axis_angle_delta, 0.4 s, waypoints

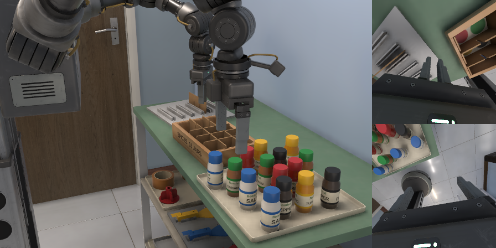R 419 -427 1052, 0 0 -100, 0 -100 0, 110. L 561 301 884, 0 0 -100, -58 -82 0, 16. Base. Camera 167 -1150 1375, 21 91 -36, 97 -23 -2

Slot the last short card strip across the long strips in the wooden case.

right position: 0.0 0.0 0.0
left position: 1.5 10.8 0.0; rotation: 0.01 0.01 -1.00 27.3
base: 0.0 0.0 0.0
